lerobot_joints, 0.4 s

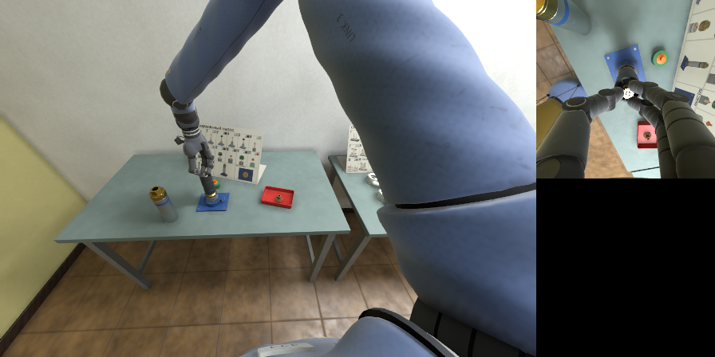R joints 128 -2 -142 92 -36 36 -141, 804 79 210, 0 0 -100, 82 -57 0, 5, tips 0 -14 176, 15 14 178, -15 14 178. Torso joints 643. Base. Head -16 41. Camera 138 -25 706, 72 -21 -66, -28 -96 0
{"j1.pos": 128.1, "j2.pos": -2.3, "j3.pos": -141.8, "j4.pos": 92.3, "j5.pos": -35.6, "j6.pos": 36.0, "j7.pos": -140.9, "grip.pos": 4, "thumb_x.pos": 0.0, "thumb_y.pos": -14.1, "thumb_z.pos": 176.2, "index_x.pos": 15.2, "index_y.pos": 13.8, "index_z.pos": 177.6, "middle_x.pos": -15.2, "middle_y.pos": 13.9, "middle_z.pos": 178.1, "t1.pos": 642.7, "forward.pos": 0.0, "left.pos": 0.0, "turn_left.pos": 0.0, "pan.pos": -16.1, "tilt.pos": 41.0}

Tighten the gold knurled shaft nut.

{"j1.pos": 124.6, "j2.pos": 0.8, "j3.pos": -135.5, "j4.pos": 90.9, "j5.pos": -45.0, "j6.pos": 34.0, "j7.pos": -104.3, "grip.pos": 0, "thumb_x.pos": 0.0, "thumb_y.pos": -7.7, "thumb_z.pos": 173.7, "index_x.pos": 15.2, "index_y.pos": 8.6, "index_z.pos": 175.6, "middle_x.pos": -15.2, "middle_y.pos": 7.3, "middle_z.pos": 176.0, "t1.pos": 643.5, "forward.pos": 0.0, "left.pos": 0.0, "turn_left.pos": 0.0, "pan.pos": -15.9, "tilt.pos": 41.1}
